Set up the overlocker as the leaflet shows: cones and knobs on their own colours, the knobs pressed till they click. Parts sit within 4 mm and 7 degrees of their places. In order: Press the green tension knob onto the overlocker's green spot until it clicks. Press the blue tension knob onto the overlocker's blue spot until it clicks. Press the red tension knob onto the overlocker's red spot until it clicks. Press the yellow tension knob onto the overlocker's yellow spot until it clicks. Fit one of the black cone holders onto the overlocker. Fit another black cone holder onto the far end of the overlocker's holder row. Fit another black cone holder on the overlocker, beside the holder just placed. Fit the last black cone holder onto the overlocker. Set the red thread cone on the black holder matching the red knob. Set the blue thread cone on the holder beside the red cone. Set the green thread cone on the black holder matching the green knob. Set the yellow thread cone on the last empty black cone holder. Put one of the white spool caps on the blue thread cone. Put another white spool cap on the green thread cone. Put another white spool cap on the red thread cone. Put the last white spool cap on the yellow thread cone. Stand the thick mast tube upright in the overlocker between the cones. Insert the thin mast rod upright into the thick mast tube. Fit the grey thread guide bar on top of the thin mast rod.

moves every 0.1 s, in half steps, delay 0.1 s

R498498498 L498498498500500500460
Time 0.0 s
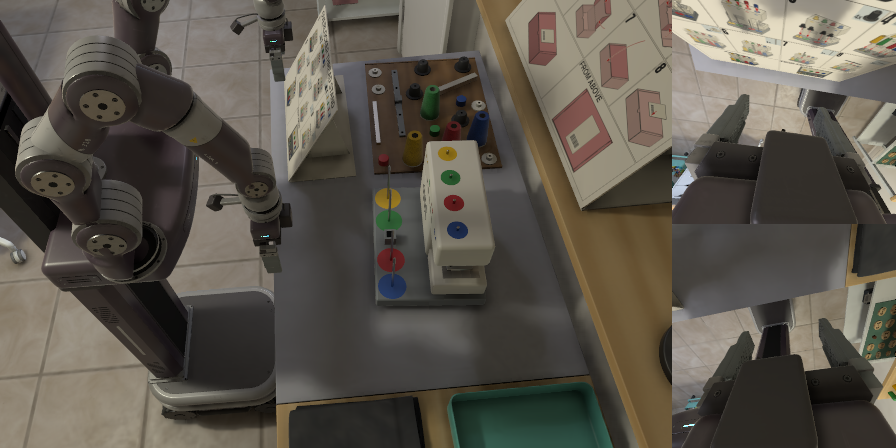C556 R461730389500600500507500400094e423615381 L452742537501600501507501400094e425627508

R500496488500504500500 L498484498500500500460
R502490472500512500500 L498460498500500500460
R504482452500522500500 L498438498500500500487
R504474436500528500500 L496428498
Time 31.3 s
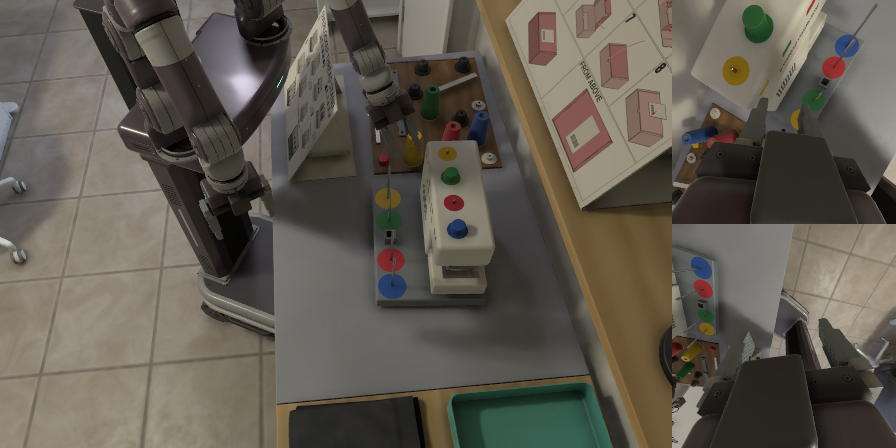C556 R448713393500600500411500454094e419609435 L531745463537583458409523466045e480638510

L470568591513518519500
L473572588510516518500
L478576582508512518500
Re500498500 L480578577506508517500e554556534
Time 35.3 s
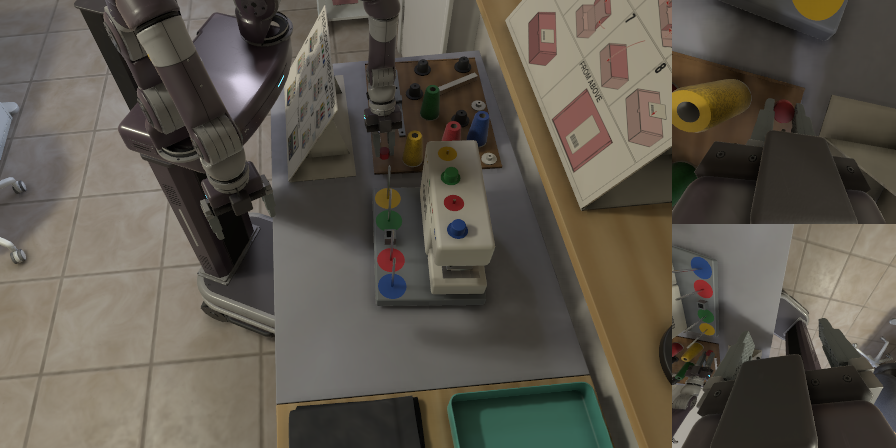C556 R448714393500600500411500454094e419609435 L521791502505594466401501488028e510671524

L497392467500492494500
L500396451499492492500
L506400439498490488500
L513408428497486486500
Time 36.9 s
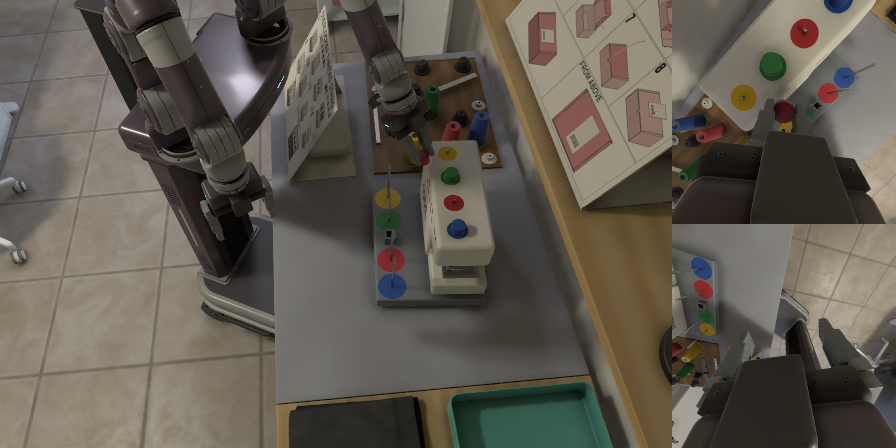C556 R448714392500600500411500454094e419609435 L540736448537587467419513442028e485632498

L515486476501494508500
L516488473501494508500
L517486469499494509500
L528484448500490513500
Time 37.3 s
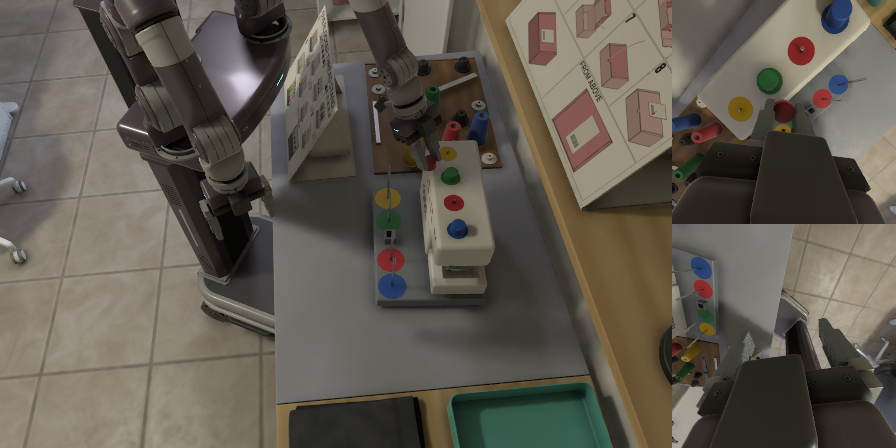C556 R448714393500600500411500454094e419609435 L543734441532590470422507438028e490631492

L541482424503486516500
L549490417503486516500
L548502424501490510500
L532516451499494504500
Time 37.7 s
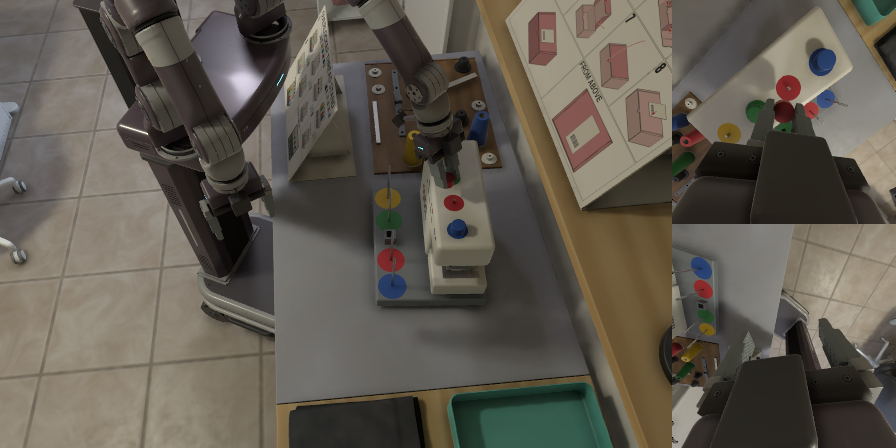C556 R448714393500600500411500454094e419609435 L551732427525593475427501432028e495640486

L516524478
L505518496
hold
hold
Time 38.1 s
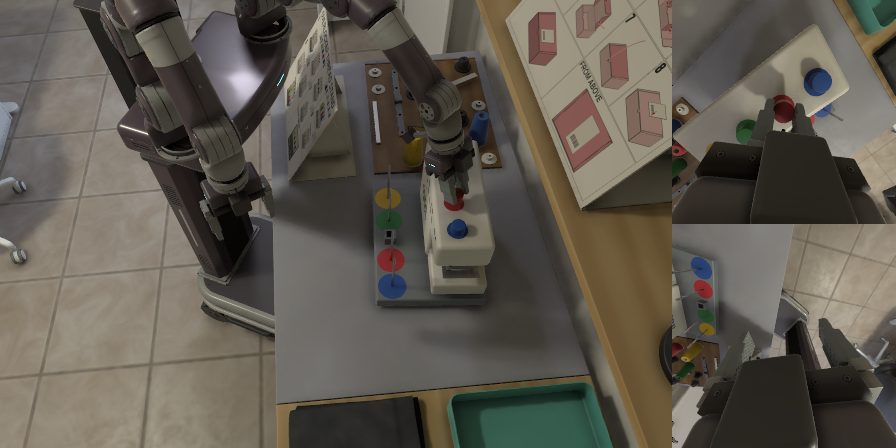C556 R448714393500600500411500454094e419609435 L555736422525594475428500431028e498649481

L499500503
hold
L499498503
hold
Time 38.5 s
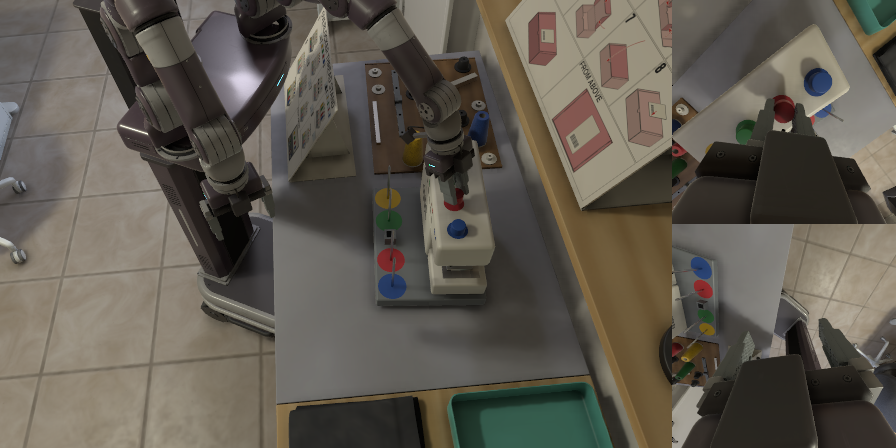C556 R448714393500600500411500454094e419609435 L555736422525593475428500431028e498650481

L499496504
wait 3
L498500505
L496502506
L496506506
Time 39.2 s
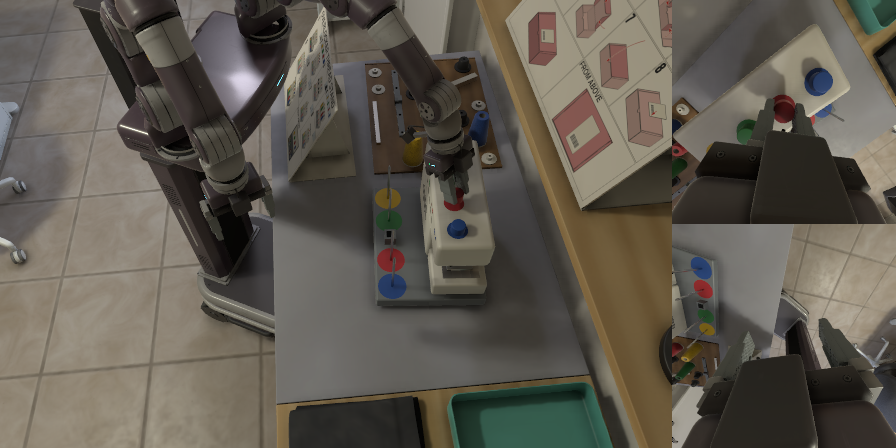C556 R448714393500600500411500454094e419609435 L555736422525593475428500431028e498649481

L497508503
L499510503
L501510502
L499510503
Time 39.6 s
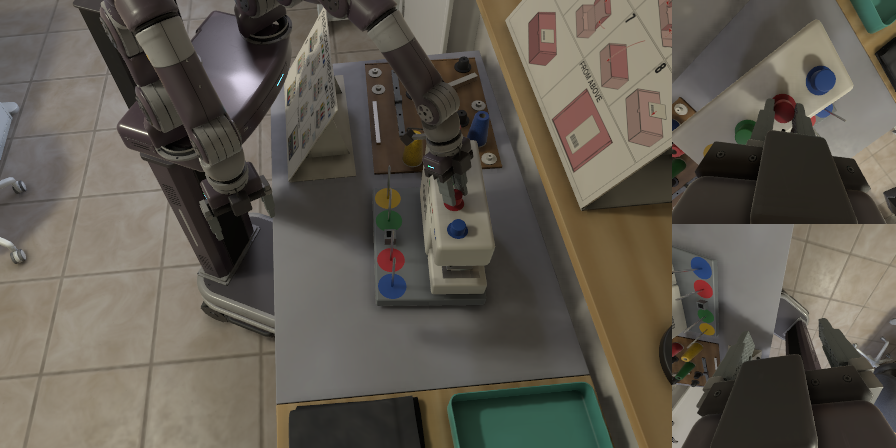C556 R448714393500600500411500454094e419609435 L554738423525594475428500431028e498650481

L499510503
L497510503
L499510503
L499512504
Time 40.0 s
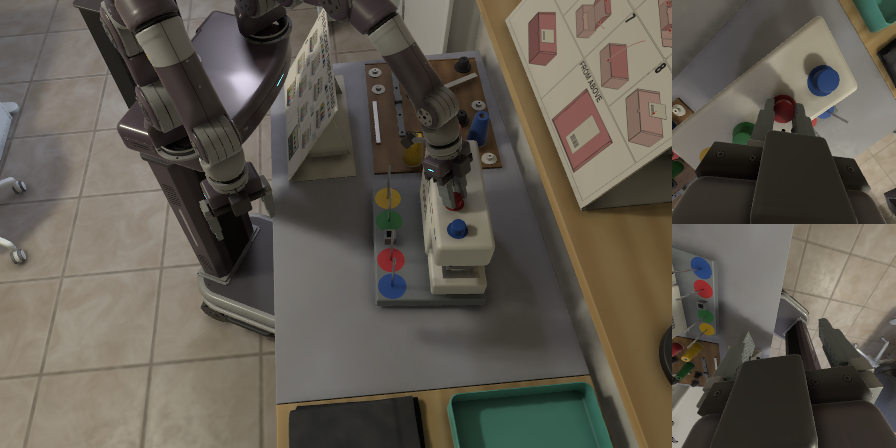C556 R448714393500600500411500454094e419609435 L554741423525593474428500431028e499651481

L499516504501500502500
L499522504
L499526503
L499530503
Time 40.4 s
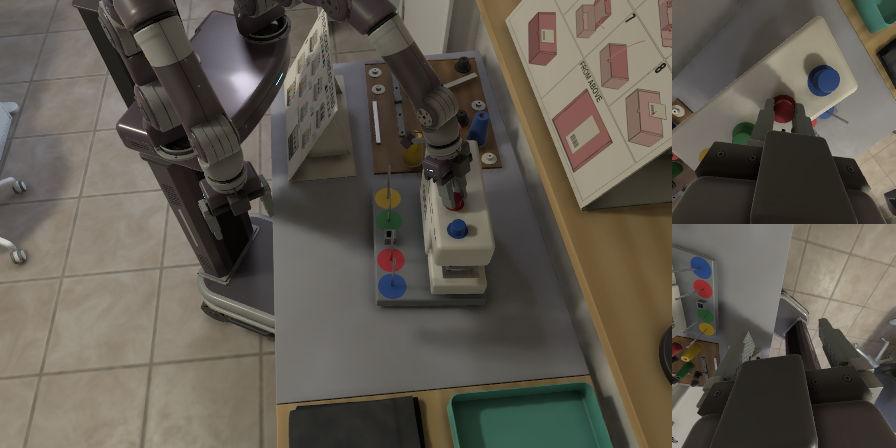C556 R447713393500600500411500454094e419609435 L555741423525593474428500431028e499652481

L499534503
L499538503
L504502499500500500500
hold
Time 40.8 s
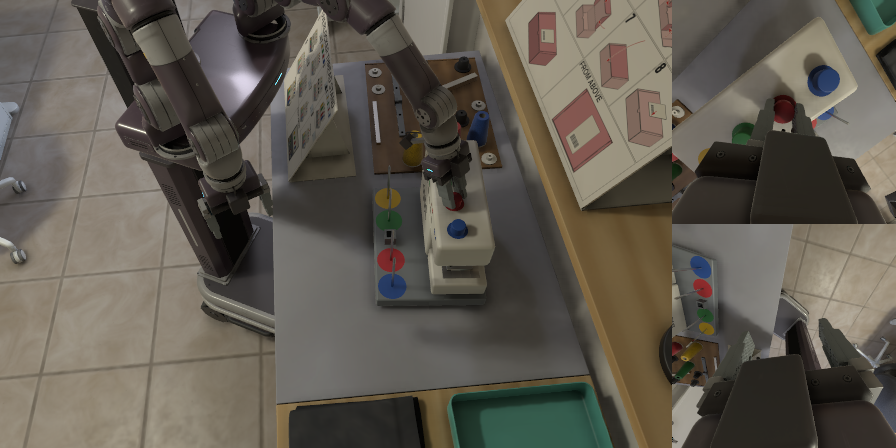C556 R447714393501600500411500454094e419609435 L555741423526593473428500431028e499652481

hold
hold
hold
hold
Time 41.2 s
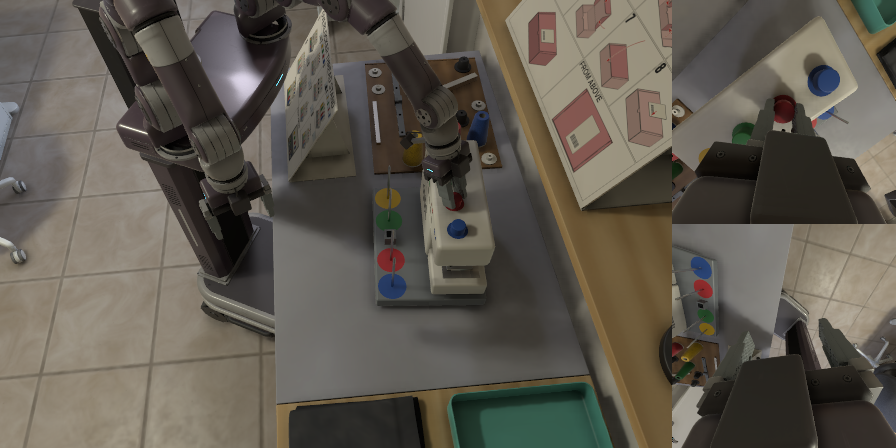C556 R448713393500600500411500454094e419609435 L555741423526593474428500431028e499652481

L500500500500500500500
hold
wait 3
L499498503
hold
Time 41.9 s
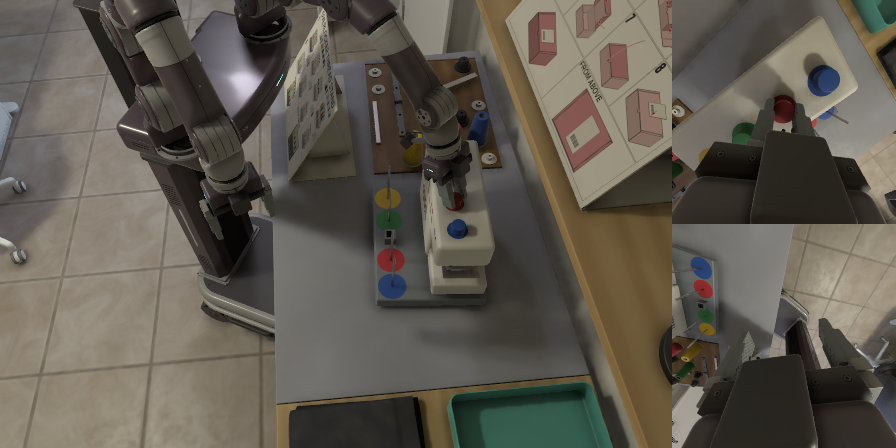C556 R448714393500600500411500454094e419609435 L555741423525593474428500431028e499652481

hold
hold
hold
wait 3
L499498503500500500515
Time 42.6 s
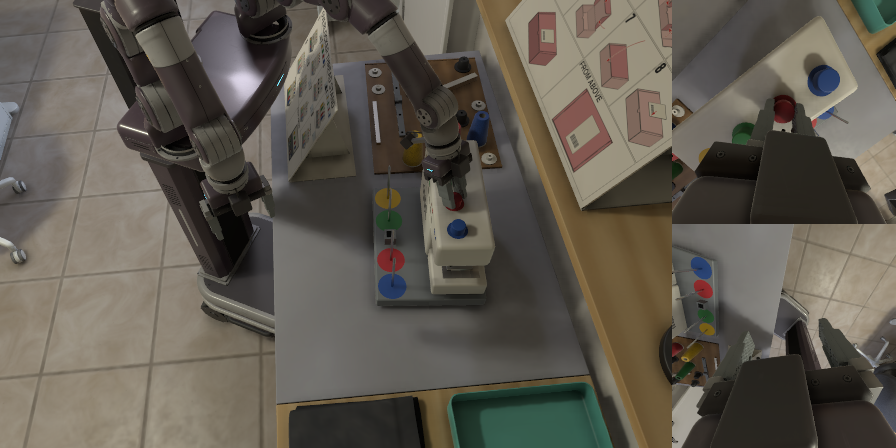C556 R448714393500600500411500454094e419609435 L555741423525593474428500431028e498651481

hold
hold
hold
L498494505
L491476512
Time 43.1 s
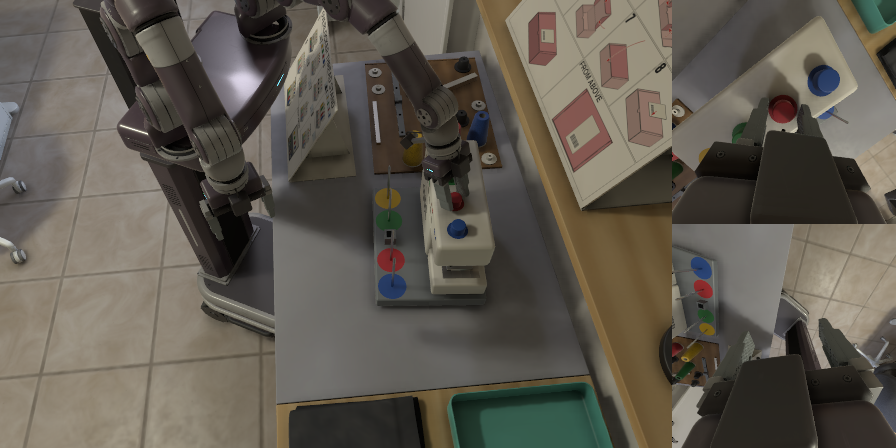C556 R448714393500600500411500454094e419609435 L554741423525593474428500431043e498651481

L486458522
L479446548499496498500
L476448576500492500500
L484460599500490500500
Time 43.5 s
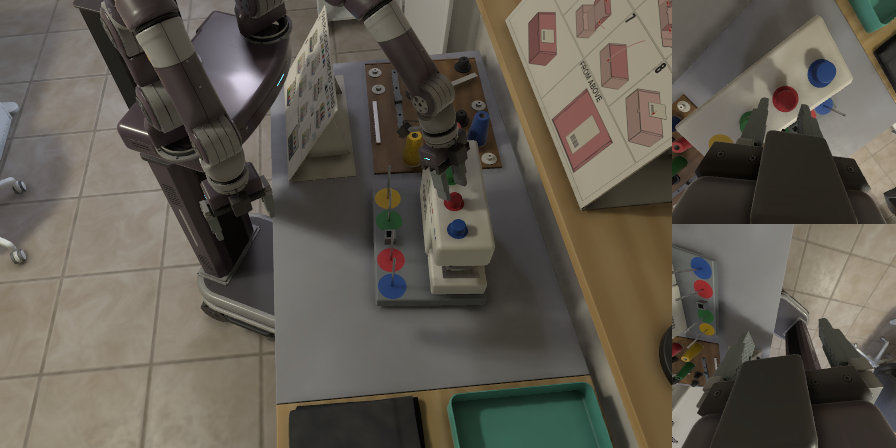C556 R448714392500600500411500454094e419609435 L552734427526593474429500430043e496643484

L493478615501488497500
L504492619501488496500
L512498619502490493500
L519504621501490491500
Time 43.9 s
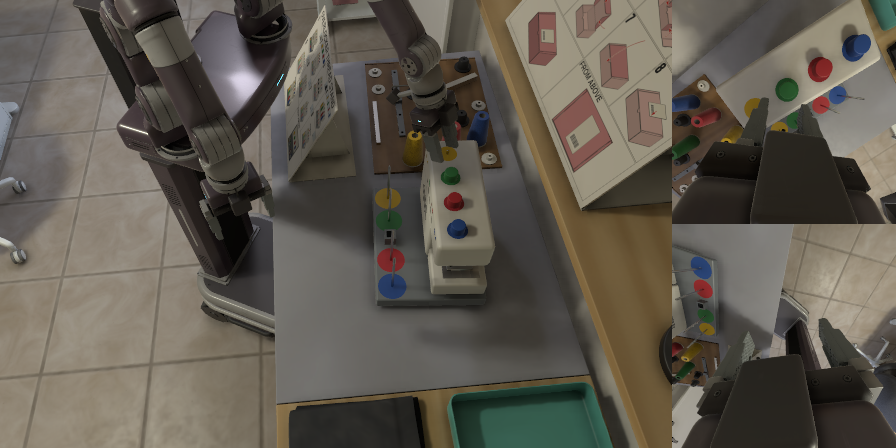C556 R448714393500600500411500454094e419609435 L551728449530592475434501425043e493630496

L524508619502490489500
L529514619504490488500
L531518614505490490500
L532518599
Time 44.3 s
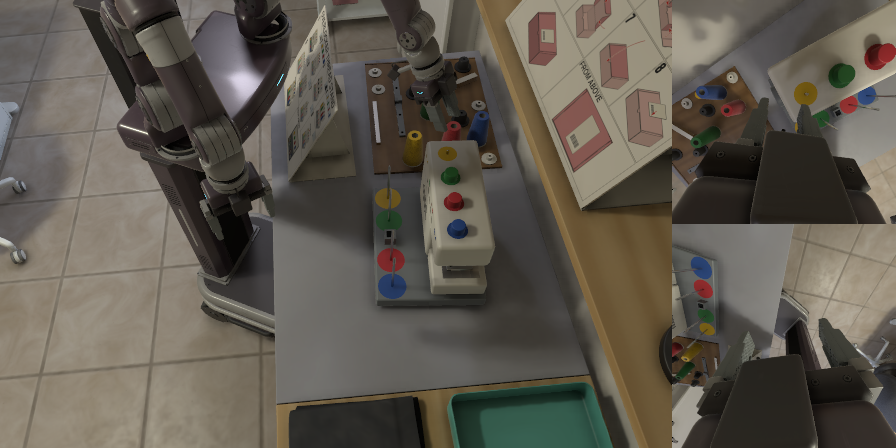C556 R448714393500600500411500454094e419609435 L555730473539590479440507420043e494626507

L532520584501496497500
L532520580
L535526589496498501500
L540534596497500503500
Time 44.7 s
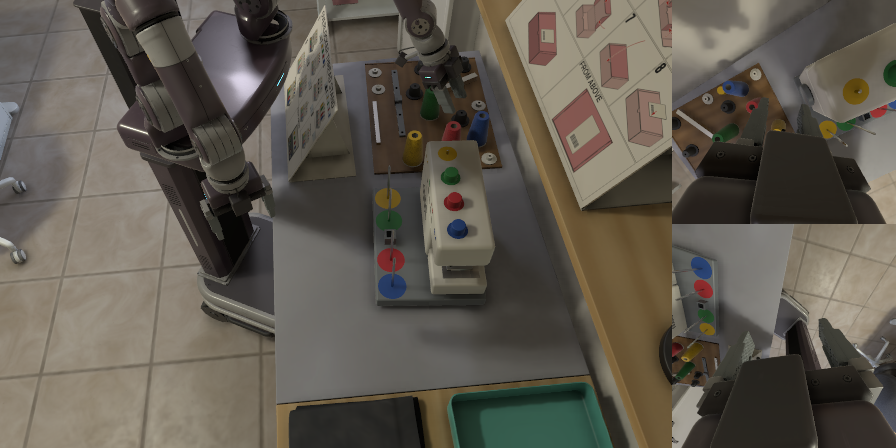C556 R448714393500600500411500454094e419609435 L563735490542589482443510418043e497629516

L544542597497502503500
L549550593495504504500
L552554588494504502500e546564552
L554558581494506500500
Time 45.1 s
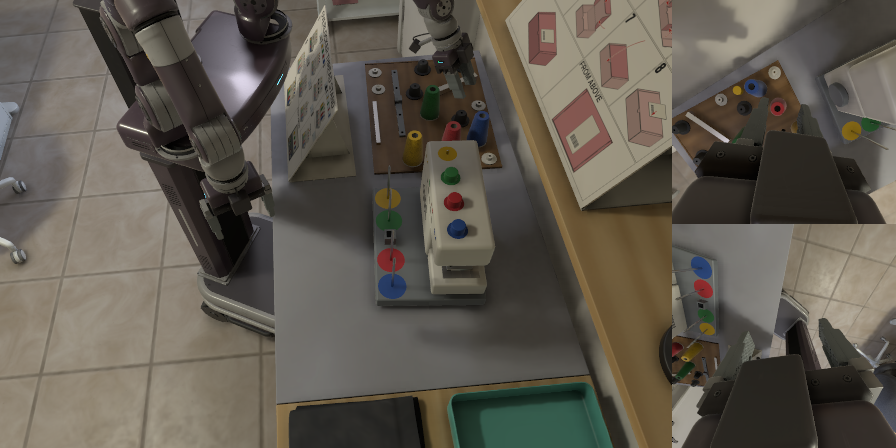C556 R448713393500600500411500454094e419609435 L572743510539589478442505419043e501642528

L554564575493506498500
L552570571495508498500
L550578563495508498500
L549588555497508497500
